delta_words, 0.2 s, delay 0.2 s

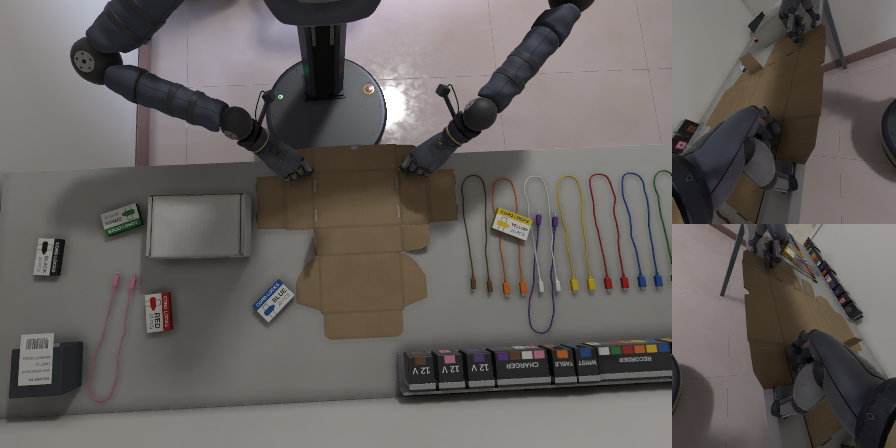R -103 978 294, 9 99 -5, 86 -10 -49, 31, tips 14 14 107, 16 78 107, 6 44 74, -10 40 66, -21 39 59. L 228 979 308, -8 100 -5, 82 9 57, 30, tips 14 -15 107, 16 -78 107, 7 -43 74, -10 -40 66, -21 -39 59. Base. Camera 1778, 1 99 14, 100 -1 0

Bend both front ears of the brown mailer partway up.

R right 9 up 26 near 1 tipaway 1 cw 3 close 2t504503499i500500500m500500500r500500500l500500500 L left 9 up 26 near 2 ccw 3 close 1t502500499i500500501m500500500r500500500l501501499 B500500500
